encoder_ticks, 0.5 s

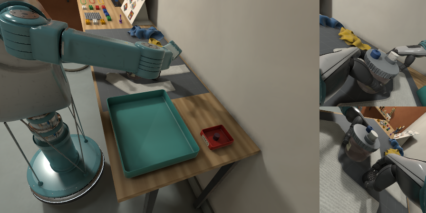R joints 85 32 -98 67 118 -47 -57, 567 -133 36, 0 0 -100, 22 98 0, 33, tips 15 24 124, 21 72 125, 3 71 125. L joints 11 7 -38 102 -19 -31 103, 496 -41 43, 39 -84 -38, -91 -42 0, 87, tips 15 7 124, 21 -94 125, 4 -95 125. Torso joints 301. Base. Camera 50 -762 600, 49 52 -70, 80 -59 11
3016,2407,927,2810,3393,1511,1394,33,15,24,124,21,72,125,3,71,125,2170,2126,1611,3210,1837,1697,3222,87,15,7,124,21,-94,125,4,-95,125,301,0,0,2048

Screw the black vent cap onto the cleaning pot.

3059,2356,970,2727,3462,1303,1186,18,16,42,120,21,59,122,4,64,123,2170,2121,1613,3200,1831,1706,3223,72,14,-25,127,20,-66,124,5,-80,125,302,0,0,2048
